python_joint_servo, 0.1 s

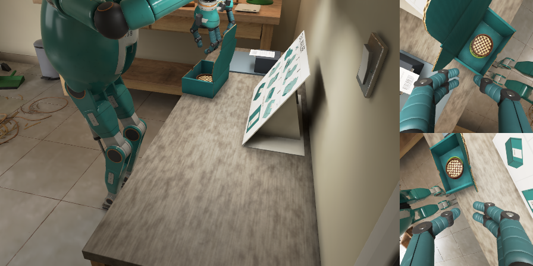R joints 78 56 -42 86 -81 102 -106, 498 -185 1036, -10 29 -95, 89 -41 -22, 22, tips 0 -20 144, 12 20 145, -12 19 146. L joints 92 58 -70 96 -80 79 -98, 499 121 1001, 4 -23 -97, -91 -41 6, 26, tips 0 22 145, 12 -21 147, -12 -21 147. Torso joints 476. Base. Camera 721 -1191 1383, -18 80 -57, 97 24 2
right.servo_j([1.366, 0.980, -0.741, 1.508, -1.409, 1.773, -1.844])
right.gripper.move(0.022)
right.move_thumb(0.000, -0.020, 0.144)
right.move_index(0.012, 0.020, 0.145)
right.move_middle(-0.012, 0.019, 0.146)
left.servo_j([1.613, 1.010, -1.216, 1.671, -1.390, 1.383, -1.706])
left.gripper.move(0.026)
left.move_thumb(0.000, 0.022, 0.145)
left.move_index(0.012, -0.021, 0.147)
left.move_middle(-0.012, -0.021, 0.147)
torso.move(0.476)
base.move(0.000, 0.000, 0.000)

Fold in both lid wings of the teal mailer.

right.servo_j([1.436, 0.867, -0.782, 1.365, -1.480, 1.777, -2.150])
right.gripper.move(0.025)
right.move_thumb(0.000, -0.022, 0.145)
right.move_index(0.012, 0.021, 0.146)
right.move_middle(-0.012, 0.021, 0.147)
left.servo_j([1.640, 0.954, -1.178, 1.416, -1.291, 1.530, -2.168])
left.move_thumb(0.000, 0.021, 0.145)
